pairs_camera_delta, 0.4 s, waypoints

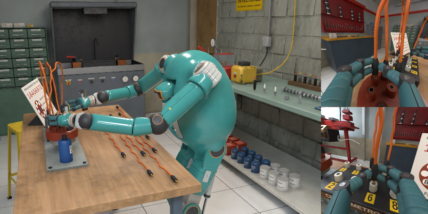R -532 9 1855, -82 28 -50, -57 -32 76, 10, tips 0 -13 145, 12 15 146, -12 12 146. L -502 53 1555, -82 -3 57, 57 -19 80, 10, tips 0 16 146, 12 -11 146, -12 -11 146. Base. Camera 595, -1 -97 -25

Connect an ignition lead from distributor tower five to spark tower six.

R: position x=-1 y=+11 z=+3 grip=-10 thumb thumb_x=+0 thumb_y=+18 thumb_z=-9 index index_x=+0 index_y=-11 index_z=-4 middle middle_x=+0 middle_y=-18 middle_z=-8 | L: position x=-2 y=+12 z=+3 grip=-10 thumb thumb_x=+0 thumb_y=-23 thumb_z=-11 index index_x=+0 index_y=+16 index_z=-7 middle middle_x=+0 middle_y=+19 middle_z=-9 | base forward=+0 left=+0 turn_left=+0.0
